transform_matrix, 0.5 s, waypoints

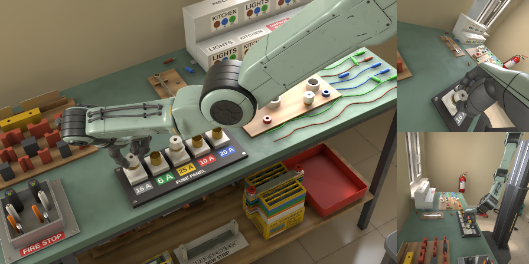R 523 369 85, 1 1 -100, 39 -92 0, 25, tips 17 34 148, 31 77 149, 8 78 149, -13 52 67. Base. Camera -283 536 975, 64 -29 -71, -47 -88 -6
matrix: 0.922 0.388 0.012 0.523 0.388 -0.922 0.006 0.369 0.013 -0.001 -1.000 0.085; gripper: 0.025; thumb: 0.017 0.034 0.148; index: 0.031 0.077 0.149; middle: 0.008 0.078 0.149; ring: -0.013 0.052 0.067
base: 0.000 0.000 0.000

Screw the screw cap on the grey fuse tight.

matrix: 0.935 0.354 -0.002 0.523 0.354 -0.935 0.002 0.367 -0.001 -0.002 -1.000 0.086; gripper: 0.010; thumb: 0.021 0.045 0.146; index: 0.030 0.072 0.149; middle: 0.008 0.074 0.148
